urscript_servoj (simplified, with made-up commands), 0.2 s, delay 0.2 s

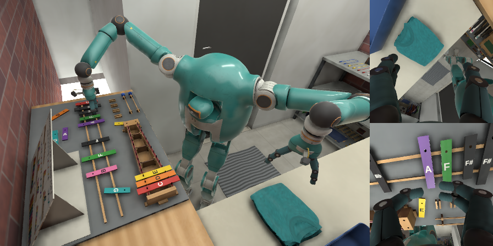R joints 57 122 -69 110 -67 60 -46, 310 -541 913, 0 4 -100, -67 -74 -3, 27, tips 0 -23 130, 12 21 131, -12 21 131. L joints 14 107 23 115 -66 101 -55, 339 402 1080, 0 0 -100, 0 -100 0, 126, tips 0 75 145, 12 -74 147, -12 -74 147. Torso joints 453. Base. Camera 929 256 1646, -70 -31 -65, -46 89 8
right: servoj([0.9940, 2.1207, -1.2040, 1.9172, -1.1685, 1.0415, -0.8099])
right: rq_move(201)
right: set_thumb([0.000, -0.023, 0.130])
right: set_index([0.012, 0.021, 0.131])
right: set_middle([-0.012, 0.021, 0.131])
left: servoj([0.2429, 1.8593, 0.4080, 2.0080, -1.1568, 1.7679, -0.9564])
left: rq_move(0)
left: set_thumb([0.000, 0.075, 0.145])
left: set_index([0.012, -0.074, 0.147])
left: set_middle([-0.012, -0.074, 0.147])
set_torso([0.453])
set_base([0.000, 0.000, 0.0000])

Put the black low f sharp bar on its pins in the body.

right: servoj([1.0188, 2.1636, -1.4265, 1.7108, -1.0133, 0.9822, -1.2334])
right: rq_move(200)
left: servoj([0.2455, 1.8564, 0.4132, 2.0089, -1.1573, 1.7740, -0.9537])
